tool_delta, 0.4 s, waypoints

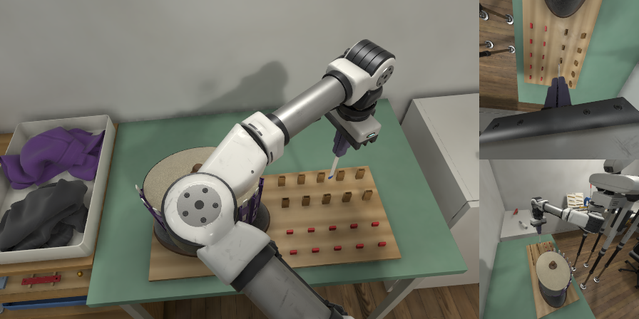R 180 602 477, -3 100 2, -46 -4 89, 1. Base. Camera 868, -4 79 61, 100 6 0

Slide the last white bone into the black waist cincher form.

R572512445497503449499 B500500500
